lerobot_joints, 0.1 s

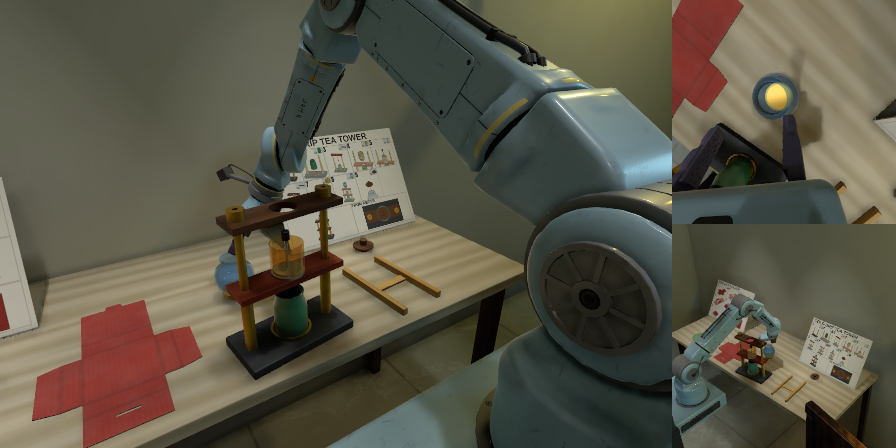R joints 5 55 7 87 33 32 82, 697 62 145, 28 38 -88, 80 -61 -1, 72. Torso joints 585. Camera -17 282 477, 78 -48 -40, -52 -85 -1
{"j1.pos": 5.2, "j2.pos": 55.3, "j3.pos": 6.7, "j4.pos": 87.1, "j5.pos": 33.0, "j6.pos": 31.7, "j7.pos": 82.0, "grip.pos": 100, "t1.pos": 584.9}

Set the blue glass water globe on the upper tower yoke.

{"j1.pos": 7.2, "j2.pos": 57.4, "j3.pos": 9.1, "j4.pos": 85.7, "j5.pos": 33.5, "j6.pos": 30.4, "j7.pos": 78.7, "grip.pos": 100, "t1.pos": 585.1}
